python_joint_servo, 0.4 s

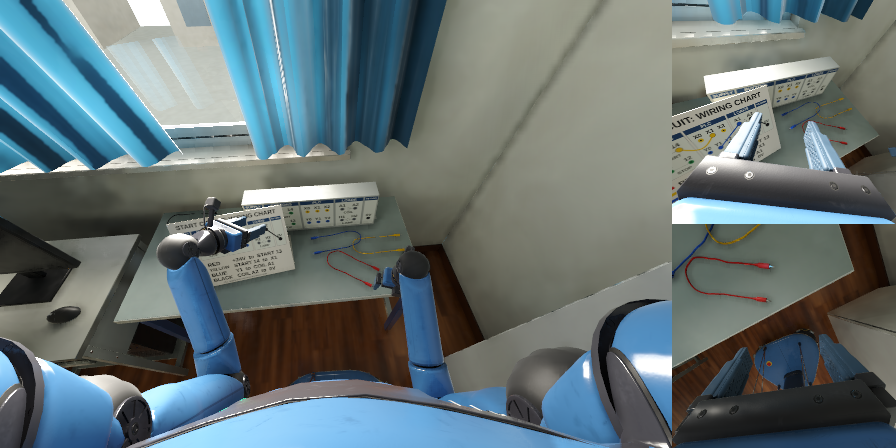R joints -1 -9 124 1 -107 -164, 396 -204 201, 15 2 -99, -24 -97 -6, 94. L joints 18 3 132 36 -90 149, 533 223 394, 72 -39 -57, -47 -88 0, 60. Torso joints 801. Base. Camera 104 -4 940, 61 -3 -79, -5 -100 0
right.servo_j([-0.026, -0.154, 2.163, 0.019, -1.862, -2.857])
right.gripper.move(0.094)
left.servo_j([0.311, 0.050, 2.302, 0.631, -1.569, 2.607])
left.gripper.move(0.060)
torso.move(0.801)
base.move(0.000, 0.000, 0.000)

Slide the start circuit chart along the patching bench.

right.servo_j([-0.028, -0.154, 2.164, 0.018, -1.862, -2.856])
left.servo_j([0.313, 0.050, 2.303, 0.633, -1.569, 2.606])
base.move(0.068, 0.001, 0.083)
